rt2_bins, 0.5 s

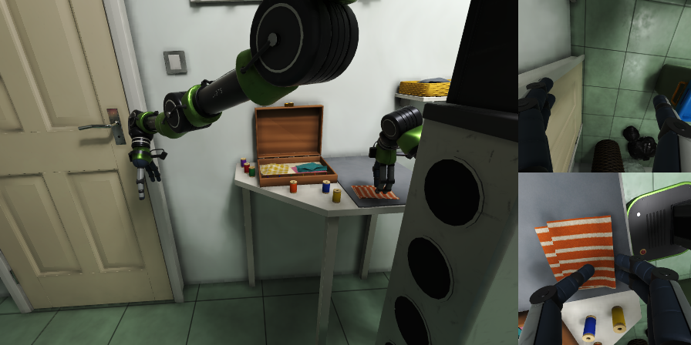R 387 -117 831, 0 0 -100, -98 18 0, 26, tips 0 -22 145, 12 21 147, -12 21 147. L 529 682 818, 0 0 -100, -100 0 0, 126, tips 0 75 145, 12 -74 147, -12 -74 147. Base. Camera -313 316 1200, 92 -5 -39, -7 -100 -4

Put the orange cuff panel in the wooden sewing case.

0 121 127 113 128 128 128 202 128 128 128 128 128 128 128 128 128 128 128 128 128 128 128 0 128 128 128 128 128 128 128 128 128 128 128 128
